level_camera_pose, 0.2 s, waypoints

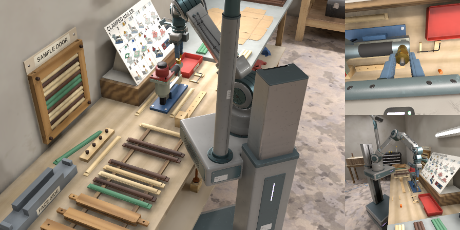R 25 991 1838, 0 100 0, 42 0 91, 27. Base. Camera 1179, 0 59 81, 100 1 0
R506748710500600500542500591027 B500500500

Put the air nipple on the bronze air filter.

R506749710500600500542500591000
